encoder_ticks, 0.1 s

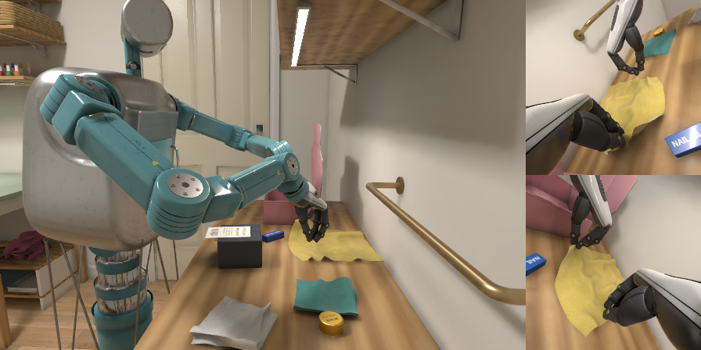R joints 62 26 -64 94 40 -63 27, 561 -53 64, 2 1 -100, 83 55 2, 0, tips 15 41 125, 21 55 125, 4 55 126. L joints 73 40 -80 99 50 -52 31, 551 114 62, 1 -1 -100, -82 57 -1, 0, tips 15 -37 126, 22 -49 125, 4 -50 126. Torso joints 259. Base. Camera 481 -845 378, -6 98 -19, 100 6 0
2750,2341,1318,3116,2505,1327,2356,0,15,41,125,21,55,125,4,55,126,2874,2498,1134,3178,2615,1460,2399,0,15,-37,126,22,-49,125,4,-50,126,259,0,0,2048

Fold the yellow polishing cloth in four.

2740,2340,1319,3123,2476,1322,2385,35,15,20,125,21,74,125,4,73,126,2874,2498,1134,3178,2614,1460,2399,0,16,-52,121,21,-42,123,4,-44,124,259,0,0,2048
